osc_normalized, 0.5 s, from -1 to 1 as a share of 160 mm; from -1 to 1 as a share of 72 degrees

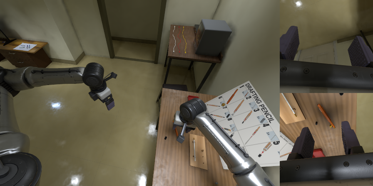R 533 61 179, 0 0 -100, -44 90 0, 53. L 347 416 265, 0 0 -100, 0 -100 0, 94. Base. Camera 216 51 751, 46 43 -78, 68 -74 0

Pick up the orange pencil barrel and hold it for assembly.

[0.221, -0.032, -0.556, 0.000, 0.003, 0.268, 0.06, 0.000, 0.000, 0.000, 0.000, 0.000, 0.000, -1.00, 0.000, 0.000, 0.000]
